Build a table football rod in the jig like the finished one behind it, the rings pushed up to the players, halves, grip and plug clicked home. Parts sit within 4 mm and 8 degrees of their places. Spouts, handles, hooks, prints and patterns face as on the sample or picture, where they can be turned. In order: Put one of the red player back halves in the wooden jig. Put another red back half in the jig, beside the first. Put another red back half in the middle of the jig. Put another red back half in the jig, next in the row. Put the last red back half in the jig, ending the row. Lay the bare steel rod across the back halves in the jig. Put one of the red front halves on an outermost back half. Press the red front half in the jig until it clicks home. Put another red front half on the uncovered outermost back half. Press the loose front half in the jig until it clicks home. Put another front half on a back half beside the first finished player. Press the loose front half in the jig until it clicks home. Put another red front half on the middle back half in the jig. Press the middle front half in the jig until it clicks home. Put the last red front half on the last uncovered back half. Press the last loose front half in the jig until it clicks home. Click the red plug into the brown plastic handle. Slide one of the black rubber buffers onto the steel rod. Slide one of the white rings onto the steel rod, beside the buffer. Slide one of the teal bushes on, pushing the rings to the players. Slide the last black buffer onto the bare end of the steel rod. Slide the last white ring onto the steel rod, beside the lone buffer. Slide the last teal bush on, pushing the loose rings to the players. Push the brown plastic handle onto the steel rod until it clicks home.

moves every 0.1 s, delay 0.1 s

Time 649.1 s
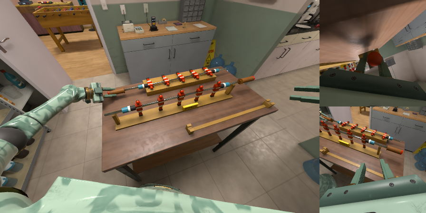C551 R638577329449551569565471570042e632564229 L426619377571545554473447580031e384577277 E507550

hold
hold
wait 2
L496499498500501499515
hold
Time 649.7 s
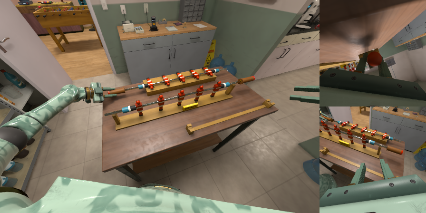C551 R638576329449551569565470570042e632564229 L427619377571545554473447580033e385577278 E507550

hold
hold
L501500499
hold
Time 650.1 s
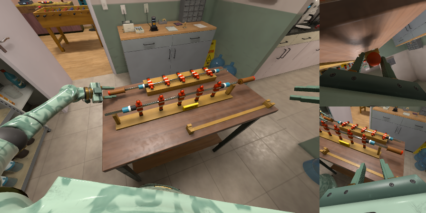C551 R638576329449551569565470570042e633564229 L426619377572545553473447581046e385577278 E507550

hold
hold
L500493495
L500484490
L498474487
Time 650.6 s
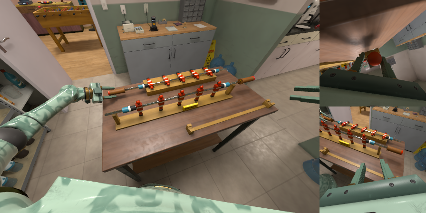C551 R638576329449551569565470570042e633564229 L426618376572544553473447581046e384577277 E507550

L496465487500500500540
L493458488500500500540e479473488
L491453491500501499540e482471492
L491456493500501499532
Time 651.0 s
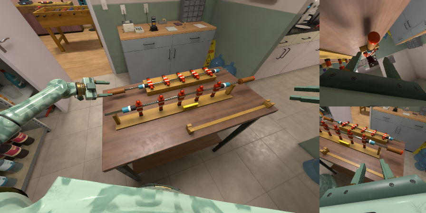C551 R638576329449551569565470570042e633564229 L425604371572545553473447581079e375568271 E507550

L493463494
L494472496500500500500
L496481497
L498491498
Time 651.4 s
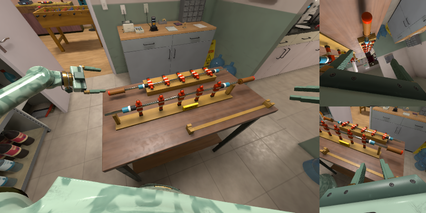C551 R638576329449551569565470570042e633564229 L421588369572544553473447581110e371559268 E507550

hold
L500499500
hold
R500499500500500500540
R500500500500500500540
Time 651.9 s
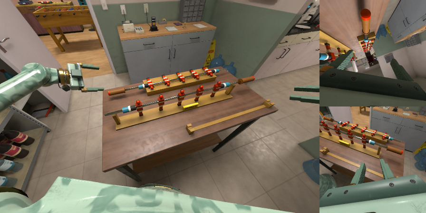C551 R638576329449551569565470570042e633564229 L421585368572544553473448581110e370558268 E507550

R500500499500500500540
R500500499500500500528
hold
hold
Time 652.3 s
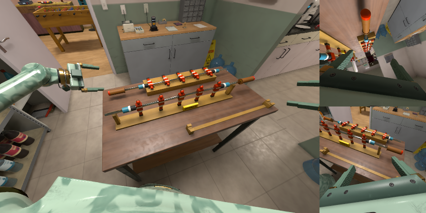C551 R638576329449551569565470570110e633564229 L421585368572544553473447581110e370558268 E507550

hold
hold
hold
hold
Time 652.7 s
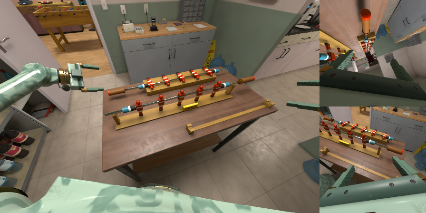C551 R638577329449551569565470570110e633564229 L421585368572544553473447581110e370558268 E507550

hold
hold
hold
hold
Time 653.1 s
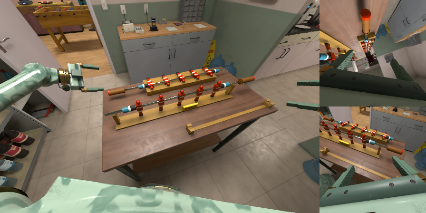C551 R638576329449551569565470570110e633564229 L421585368572544553473448581110e370558268 E507550

done
